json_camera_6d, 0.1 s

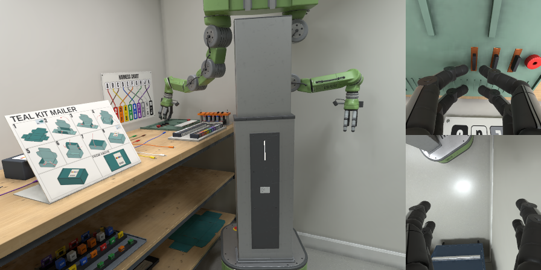R 777 -44 1537, 5 97 22, 51 -21 83, 126, tips 18 -74 147, 18 74 147, -18 74 147, -18 -74 147. L -265 -118 2043, -18 93 32, -45 21 -87, 15, tips 18 16 146, 18 -16 147, -18 -16 147, -18 16 146. Base. Camera 370, -5 -97 -22
{"right": {"position": [0.777, -0.044, 1.537], "rotation": [-0.859, -0.068, 0.508, 0.510, -0.212, 0.834], "gripper": 0.126, "thumb": [0.018, -0.074, 0.147], "index": [0.018, 0.074, 0.147], "middle": [-0.018, 0.074, 0.147], "ring": [-0.018, -0.074, 0.147]}, "left": {"position": [-0.265, -0.118, 2.043], "rotation": [0.877, 0.299, -0.376, -0.445, 0.215, -0.869], "gripper": 0.015, "thumb": [0.018, 0.016, 0.146], "index": [0.018, -0.016, 0.147], "middle": [-0.018, -0.016, 0.147], "ring": [-0.018, 0.016, 0.146]}, "base": [0.000, 0.000, 0.000]}

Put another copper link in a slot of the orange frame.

{"right": {"position": [0.776, -0.044, 1.537], "rotation": [-0.859, -0.068, 0.508, 0.510, -0.212, 0.833], "gripper": 0.126, "thumb": [0.018, -0.074, 0.147], "index": [0.018, 0.074, 0.147], "middle": [-0.018, 0.074, 0.147], "ring": [-0.018, -0.074, 0.147]}, "left": {"position": [-0.265, -0.103, 2.046], "rotation": [0.877, 0.301, -0.375, -0.446, 0.215, -0.869], "gripper": 0.016, "thumb": [0.018, 0.016, 0.146], "index": [0.018, -0.016, 0.147], "middle": [-0.018, -0.016, 0.147], "ring": [-0.018, 0.016, 0.146]}, "base": [0.000, 0.000, 0.000]}
